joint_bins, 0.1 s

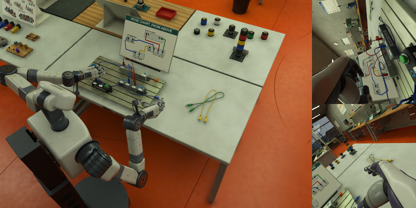R joints 22 9 -21 140 0 -89 95, 519 -81 235, 58 72 -38, 76 -65 -5, 96, tips 15 -12 123, 21 106 124, 4 106 125, -13 107 122, -28 104 102. L joints 73 100 -91 139 -6 -33 26, 486 376 181, 78 46 -42, -57 81 -15, 12, tips 17 -28 106, 17 -67 108, 6 -44 75, -10 -40 66, -21 -39 59. Torso joints 629. Base. Camera -87 -805 1400, 41 47 -78, 72 -70 -4

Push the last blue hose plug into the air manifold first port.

128 128 128 128 128 128 128 255 128 128 128 128 128 128 128 128 128 128 128 128 128 128 128 128 128 128 128 128 128 128 34 128 128 128 128 128 128 128 128 128 128 128 128 128 128 128 128 128 127 120
